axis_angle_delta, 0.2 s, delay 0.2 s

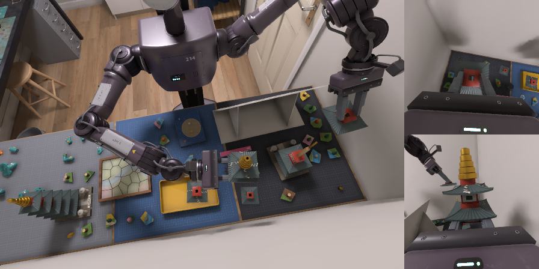R 593 130 319, 16 99 0, 99 -16 0, 35. L 502 452 382, 58 6 -81, 10 -99 0, 39. Base. Camera 704 35 897, -39 -1 -92, 16 98 -8

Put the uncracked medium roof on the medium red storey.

right position: -0.1 -0.2 0.1; rotation: 0.96 -0.07 -0.29 0.2; gripper: 0.0
left position: -0.1 -0.2 0.2; rotation: 0.97 -0.22 0.11 0.2; gripper: 0.0
base: 1.4 2.8 5.4
